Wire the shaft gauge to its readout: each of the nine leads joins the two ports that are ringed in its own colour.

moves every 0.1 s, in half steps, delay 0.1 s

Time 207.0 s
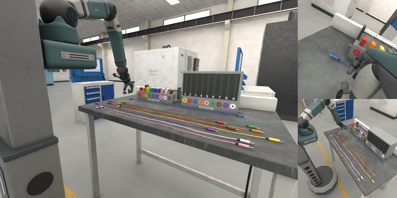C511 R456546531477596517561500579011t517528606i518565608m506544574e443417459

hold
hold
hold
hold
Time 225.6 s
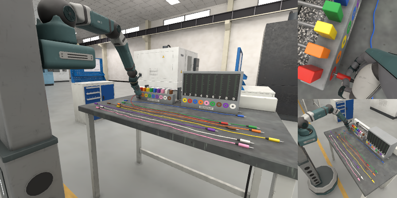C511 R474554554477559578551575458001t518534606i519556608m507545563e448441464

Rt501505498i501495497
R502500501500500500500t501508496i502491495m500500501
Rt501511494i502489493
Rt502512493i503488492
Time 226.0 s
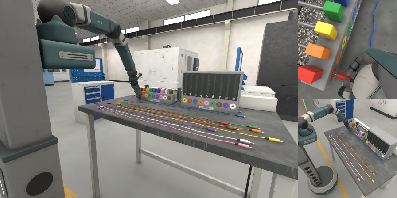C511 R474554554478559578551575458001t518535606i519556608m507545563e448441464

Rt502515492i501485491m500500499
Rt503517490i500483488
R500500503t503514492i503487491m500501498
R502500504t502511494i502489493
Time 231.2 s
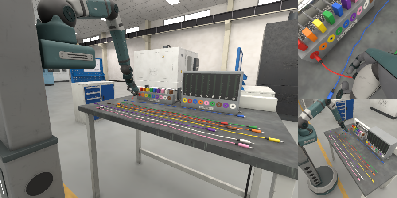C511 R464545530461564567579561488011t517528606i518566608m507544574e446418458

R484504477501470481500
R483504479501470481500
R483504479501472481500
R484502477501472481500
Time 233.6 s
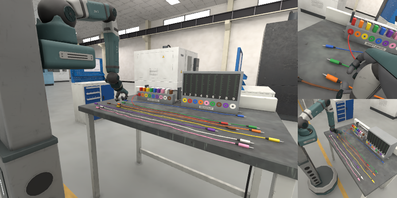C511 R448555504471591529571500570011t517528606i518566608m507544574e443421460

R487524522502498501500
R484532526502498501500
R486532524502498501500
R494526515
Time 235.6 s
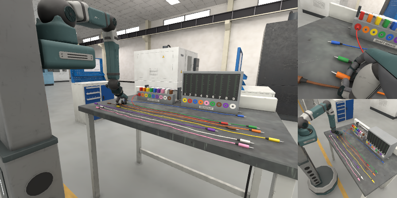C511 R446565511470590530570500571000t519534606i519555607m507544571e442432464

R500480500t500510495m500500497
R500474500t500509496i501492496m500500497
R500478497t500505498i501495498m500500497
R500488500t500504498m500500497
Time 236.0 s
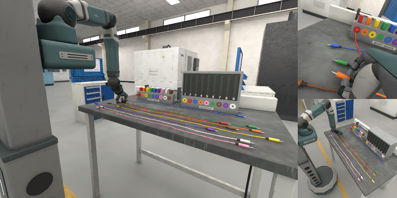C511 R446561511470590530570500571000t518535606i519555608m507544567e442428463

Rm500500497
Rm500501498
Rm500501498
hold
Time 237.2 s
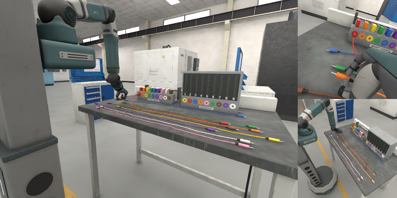C511 R446555511468590530572502569001t518534606i519556608m507545562e441422461

R515470510498524520500
R516478511497526522500
R518484510495528521500
R518486510495528521500
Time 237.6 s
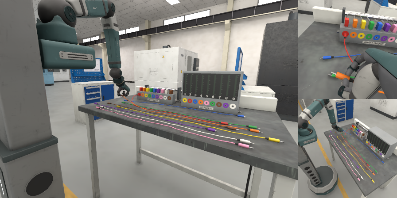C511 R449548514460585535582516554001t518534606i519556608m507545562e442416458

R518492510495528521500
R519494511496528519500
R518496513496528519500
R519498511496528519500
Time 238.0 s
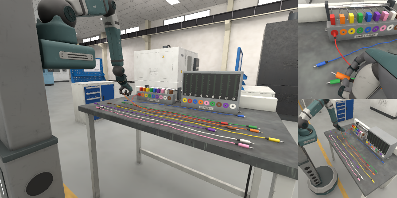C511 R452546517455579541588531535001t518534606i519556608m507545562e443414457

R519498511496530519500
R519500511495530518500
R519500511495528518500
R519498511496530517500
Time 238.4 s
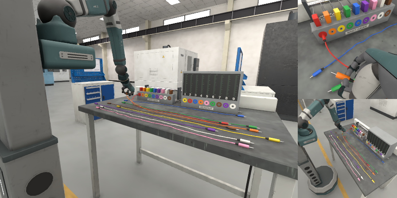C511 R456546519454574549588546514001t518534606i519556608m507545562e444414456

R519498511496530517500
R519498511496530517500
R519498511494530515500
R518498513494530515500
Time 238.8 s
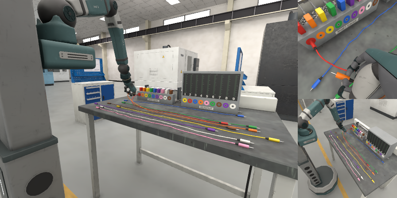C511 R460546522456570557582557492001t518534606i519556608m507545562e445414456

R518500513494532515500
R520502514494532515500
R525506520495530514500
R530510531494530513500
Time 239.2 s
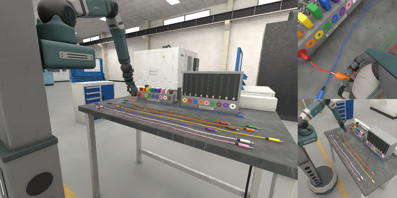C511 R464546526463568564570566471001t518534606i519556608m507545562e446416457

R538520543495530511500
R543530554496528509500t501506498
R541530553497520508500t501507497i501493496
R537522548498514503500t501508496
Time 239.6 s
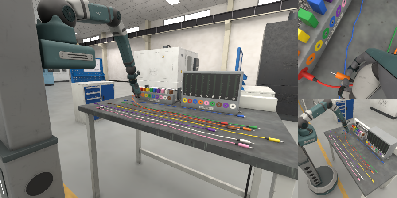C511 R473551537471567568556570455001t518534606i519556608m507545562e449425460

R530512538499508502500t501509496i501491495
R521506526500504500500t501510495
R511502512t501509496
Rt501505497i501494497
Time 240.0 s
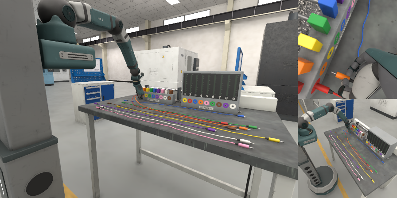C511 R478554544473568569552570452000t518535606i519555608m507545562e451436462

Rt501504498i501495498
hold
R502500501
R505500506505500496500t500505498
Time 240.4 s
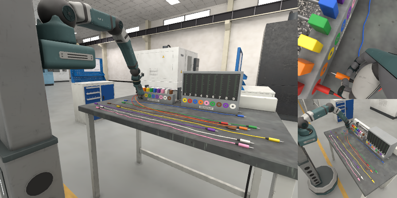C511 R478554544473567569553570452001t519534606i519556608m507545562e451436462

R509502511508498496500
R508502510505498496500
R507500507
R504500505
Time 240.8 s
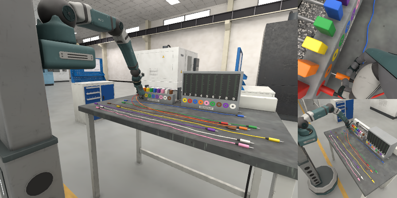C511 R480554546474565571555571455001t518534607i519556608m507545562e452438462

R504500505
R504500505
R505500503
R503500502
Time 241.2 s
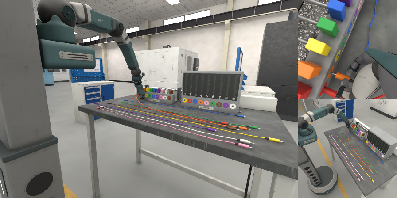C511 R481554547474565571555571455001t518534607i519556608m507545562e452439462

R502498504
hold
hold
hold
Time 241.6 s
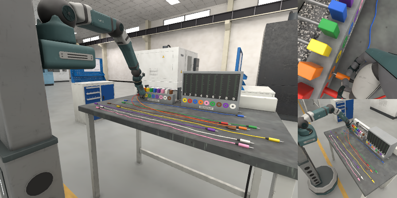C511 R481554548474565571555571455001t518534606i519556608m507545562e452440462

Rt501508496i502492495m500500501
Rt501512494i502489493
Rt502514493i503487492
Rt502516491i502484489
R500498503t503518489i502482486
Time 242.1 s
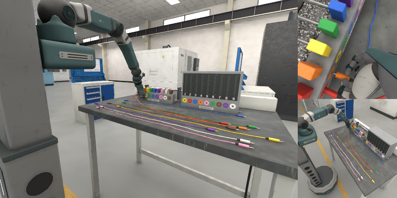C511 R481554548474565571555571455000t518535606i521556609m507545563e452440462

Rt502515492i503486491m500501499
R503502502t502512494i503488493
R504500505t502515492i503486490m500500499
R505500506t503517490i504484488
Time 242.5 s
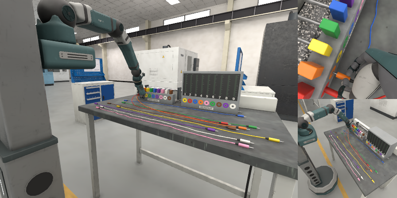C511 R481554548474565571555571455001t518535606i519555608m507546563e452440462

R504500508t503519488i504482486
R506500509t504522486i505480484
R506500509t504524484i505478482
Rt504525483i506477481
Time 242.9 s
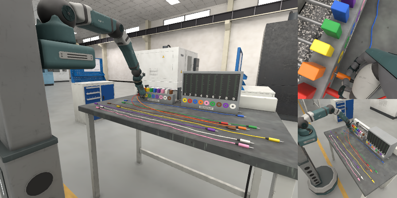C511 R482554549474565571555571455000t518535606i519555608m507545562e452441462

hold
hold
R504500508
R508500510
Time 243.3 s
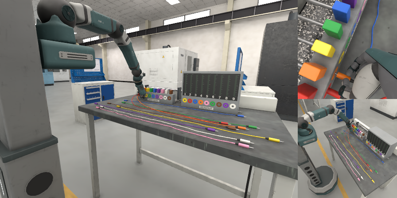C511 R482554549474565571555571455000t517535606i519555608m507545562e452441462

R510498514
R510498517
R512496518
R512496521
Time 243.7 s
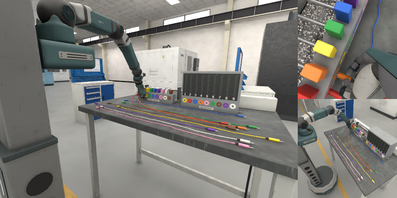C511 R483554550474565571555571455000t516536606i519556608m507545562e452443462

R512494521
R509492516
R506494516
R505498518
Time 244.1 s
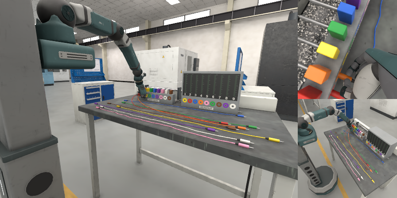C511 R483554551474566571554570454000t515536606i519556608m507545562e453444462

R507500517
R510502517
R511500515
R511498512t505519488i504481487
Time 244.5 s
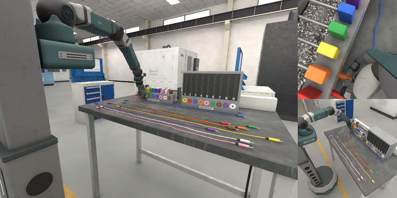C511 R483554551474566571554571455000t515536606i519556608m507545562e453445462

R507498507t502507497i502493497
R503498502t500499500i500501500
R500500500t500497500i499503500
R497502498t500494501i499505499
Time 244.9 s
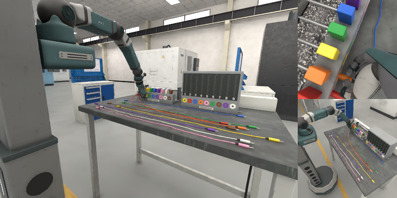C511 R484553551474565571555571455000t514535606i519556609m507545562e453443462

Rt501490500i498510499m500499505
Rt503492500i499508499m500498507
Rt503498500m500499509
Rt502502500i500501500
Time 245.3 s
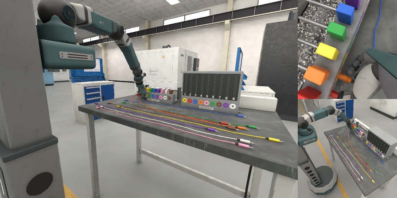C511 R484554551474565571555571455013t515526606i517565608m507544566e453443462

Rm499500505
hold
R500498497
R501488484500502500500
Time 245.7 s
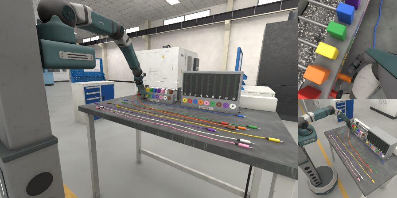C511 R483554551474565571555571455012t517528606i517566608m506543573e453443462

R502476470
R495468458500502500500
R485466451500500500500
R474466443500494497500
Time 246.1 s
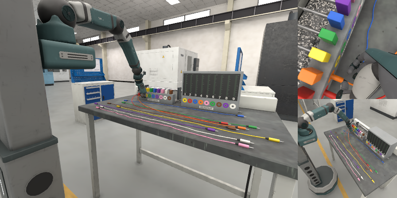C511 R483549545475565572554571455012t517528606i517566608m506543574e453434460

R466470437502486494500
R469482447501476491500
R474494460499470487500
R478502468500468486500
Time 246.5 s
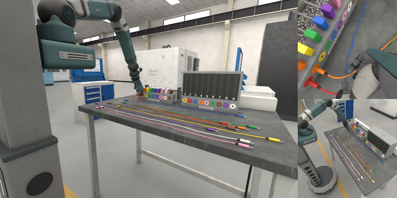C511 R477543532471565570562569461012t517528606i517566608m506543574e451419456

R482502470500468486500
R482504470500468486500
R482504473500468486500
R482504473501468484500
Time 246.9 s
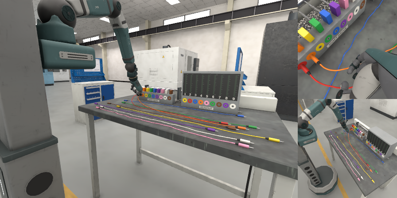C511 R472544525462569562576561479012t517528606i517566608m506543574e451415455

R482504470501470484500
R482502470500470486500
R482502473500470483500
R482504473500470483500
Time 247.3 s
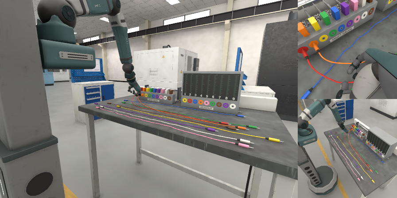C511 R468545518457574553586551499012t517528606i517566608m506543574e450413454

R481504472500470483500
R481502472500470483500
R481502472500470483500
R481504475498470482500
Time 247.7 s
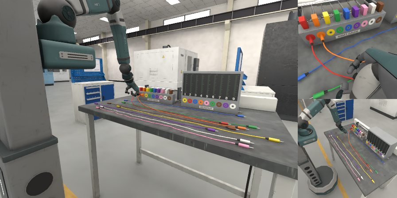C511 R465546511457579542590539520012t517528606i517566608m506543574e450411453

R481504475498470482500
R482502473500472483500
R481502472501472481500
R481504472499470480500
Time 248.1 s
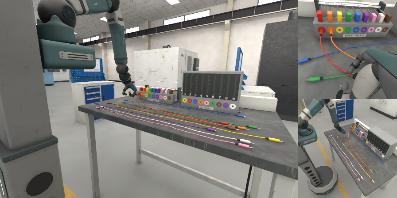C511 R461546505460586532588526540012t517528606i517566608m506543574e449410453

R479504474498470482500
R479506474498472482500
R479510471498472482500
R477514467498474482500
